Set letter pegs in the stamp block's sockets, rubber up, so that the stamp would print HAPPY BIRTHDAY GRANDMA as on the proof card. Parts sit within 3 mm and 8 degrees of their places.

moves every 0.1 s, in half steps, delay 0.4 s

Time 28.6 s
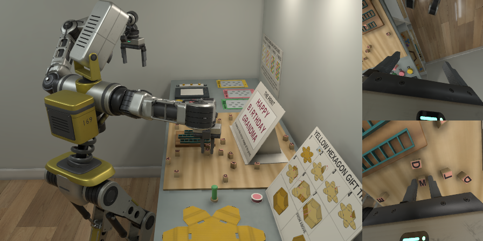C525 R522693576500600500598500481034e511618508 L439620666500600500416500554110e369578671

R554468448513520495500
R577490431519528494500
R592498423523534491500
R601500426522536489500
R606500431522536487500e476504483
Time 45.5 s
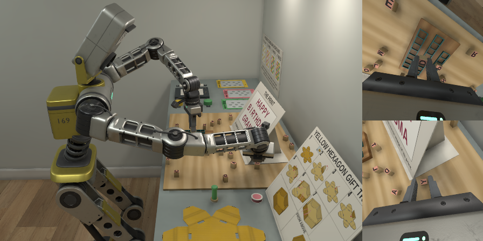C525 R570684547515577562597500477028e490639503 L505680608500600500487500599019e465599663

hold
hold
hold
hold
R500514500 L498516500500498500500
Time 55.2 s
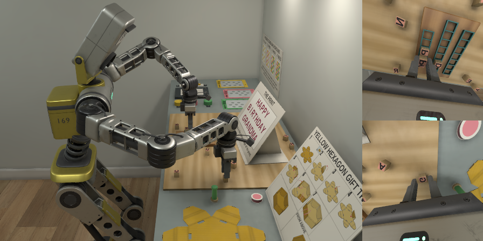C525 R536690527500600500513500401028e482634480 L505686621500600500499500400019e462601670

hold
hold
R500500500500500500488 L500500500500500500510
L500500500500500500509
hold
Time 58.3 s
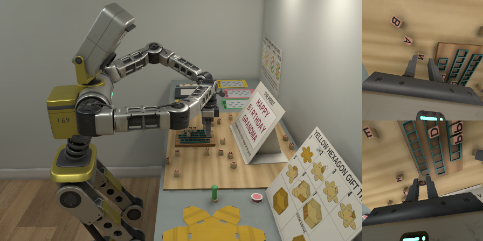C525 R524680598500600500504500600019e492628534 L523686636500600500483500401028e464607671

hold
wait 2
R500516500500502500500 L501504504500502500500
R500532500500506498500 L502508508500506502500
R500532498500500500500 L502516508
R500520498500494500500 L500520502
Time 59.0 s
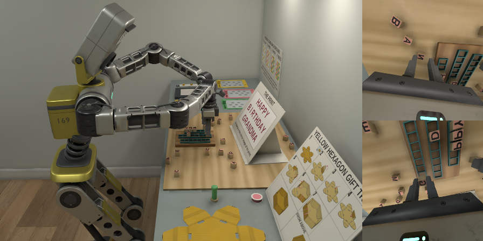C525 R524681598500600500501500600019e492628534 L523686636500600500483500401028e464607671

R500514500 L500524500
R500514500500502500500 L500524500
R500512500 L500518500
L500508500
hold
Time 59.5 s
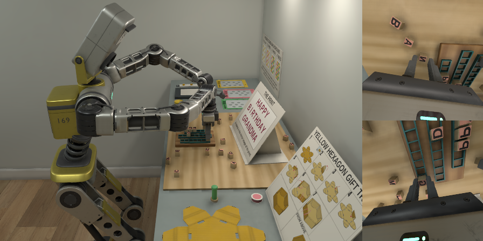C525 R524687598500600500500500600019e492631534 L523689637500600500481500402028e464610671

hold
R500500500500500500510 L500500500500500498488
R500500500500500500509
hold
L500500500500500502495
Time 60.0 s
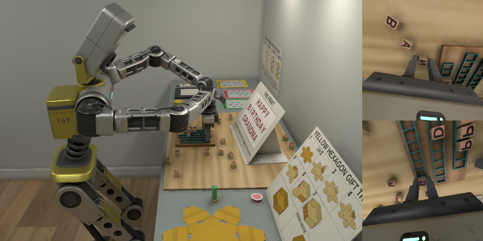C525 R524688598500600500501500600019e492632534 L523692638500600500481500402028e465611671

R500496500
R500484500 L500500500500500500500
R495470495 L500496500
R473470477500504500500 L500482500
R450480457500508500500 L499466494
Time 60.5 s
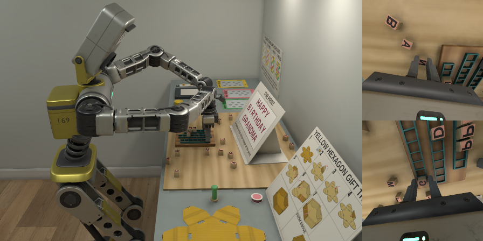C525 R524689598500600500501500600028e492632534 L523692638500600500481500402019e465611671

R427490434500512500500 L493448475500496500500
R407496417500516500500 L483440448500492500500
R397500409500516502500 L471458412500490500500e507458466
R395502408498516502500 L462482385500486500500
R397502409498516502500 L457496374500482502500
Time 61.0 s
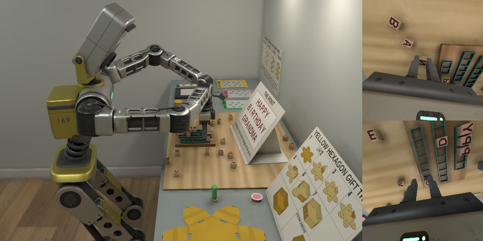C525 R517683592501600500505500600028e494630520 L523687637500600500481500402019e464607671

R405502416498516502500 L458500378500484500500
R427510436498512502500 L468502407500488500500
R453518459500508502500 L479504441498492500500
R475518481 L492506473
R491510494498502500500 L498506492500498500500
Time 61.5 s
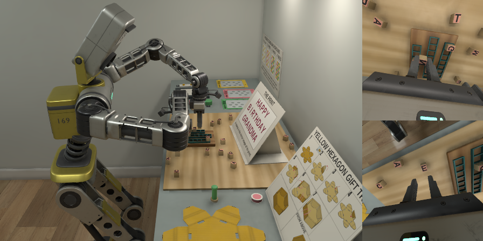C525 R490682568501600500520500598028e489632494 L514680610500600500494500400019e468599657

R500504500
L500502502
hold
hold
hold
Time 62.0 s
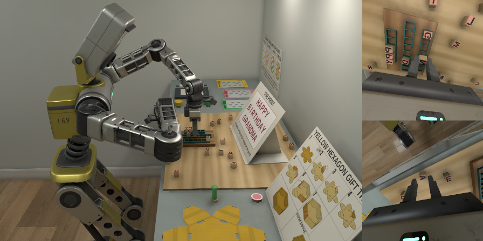C525 R481686560500600500525500597028e486634488 L510681598500600500499500400019e470599652

R500514500 L500516500500502500500
R500528500 L500532500
R500532500 L500532500500498500500
R500526500 L500520500500494500500
R498516500 L500514500
R500508500 L500512500500502500500
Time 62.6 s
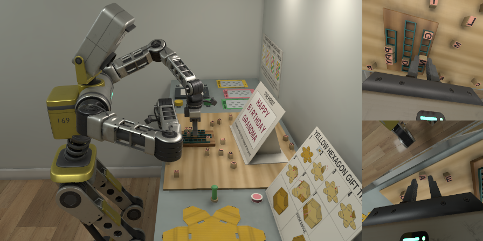C525 R481688560500600500525500597028e486635488 L510683598500600500498500400019e471601652

L500508500
hold
hold
R500500500500500500488 L500500500500500500510
L500500500500500500509
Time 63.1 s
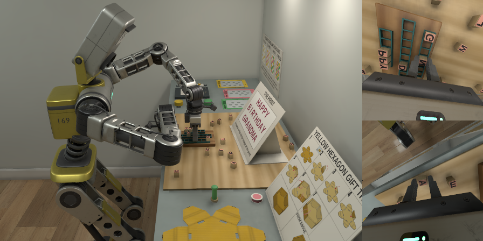C525 R481693560500600500525500597028e486637488 L510688598500600500500500400019e472603651

hold
R500500500500500500495
R500490500 L500492500
R500474500 L500476502
R502456512 L508468517500504500500
R511442532500496500500e519464533 L521474541500512500500
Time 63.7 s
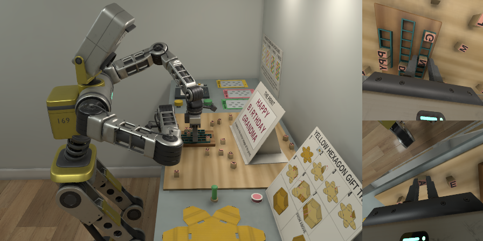C525 R481693560500600500525500597019e486637488 L510688598500600500500500400028e472603651

R524448564500490500500 L535486570498520500500
R533470597500486500500 L546494594500526500500
R539490616500482500500 L554500609500530500500
R542498624500482500500 L554502613500532500500
R542502622502482500500 L554500611500532500500e490522531
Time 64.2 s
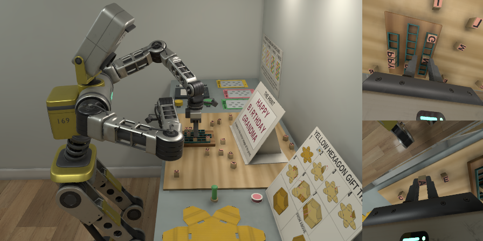C525 R483682565500600500523500597019e490631496 L513683604500600500493500400028e469602657

R542502620502482500500 L554500609502532500500e495518517
R536502601502484498500 L544506593502528500500
R525504572502488498500 L532516565500520500500
R516506539 L518516535500510500500
R507506515 L506512511
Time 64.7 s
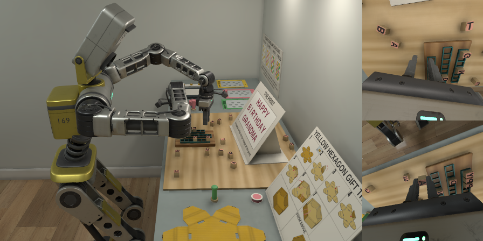C525 R493680596499600499507501600019e493629528 L527682634500600500466500406028e466608667

R503506504 L502506502
hold
hold
hold
hold
